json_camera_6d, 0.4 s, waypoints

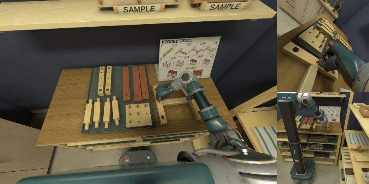R 141 49 726, -8 51 86, -99 7 -13, 1, tips 16 36 124, 16 58 125, 7 45 62, -10 43 56, -22 42 51. Base. Head -4 59. Camera 1584, 0 -52 -86
{"arm": {"position": [0.141, 0.049, 0.726], "rotation": [0.124, 0.857, -0.501, -0.989, 0.066, -0.132], "gripper": 0.001, "thumb": [0.016, 0.036, 0.124], "index": [0.016, 0.058, 0.125], "middle": [0.007, 0.045, 0.062], "ring": [-0.010, 0.043, 0.056], "little": [-0.022, 0.042, 0.051]}, "base": [0.000, 0.000, 0.000], "head": [-0.071, 1.029]}

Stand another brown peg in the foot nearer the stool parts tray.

{"arm": {"position": [0.142, 0.049, 0.724], "rotation": [0.125, 0.854, -0.505, -0.989, 0.069, -0.129], "gripper": 0.001, "thumb": [0.016, 0.035, 0.124], "index": [0.017, 0.059, 0.125], "middle": [0.007, 0.045, 0.062], "ring": [-0.011, 0.042, 0.056], "little": [-0.021, 0.042, 0.051]}, "base": [0.000, 0.000, 0.000], "head": [-0.072, 1.029]}
